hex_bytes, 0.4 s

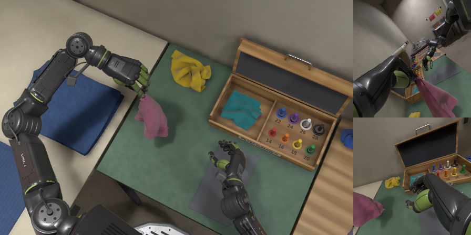R 71 1359 392, -56 58 60, 73 -1 69, 31, tips 15 24 124, 21 70 125, 4 70 126, -13 70 121, -28 73 109. L -155 1183 519, 45 87 -22, -78 50 38, 0, tips 13 -47 123, 22 -51 126, 3 -45 124, -13 -47 122, -28 -49 109. Base. Camera 2371, -4 94 35, 100 4 0

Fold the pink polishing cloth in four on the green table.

800800800800800800ACB800800800800800800800800800800800800800800800800800800800800800FFF800800800800800800800800800800800800800800800800800800
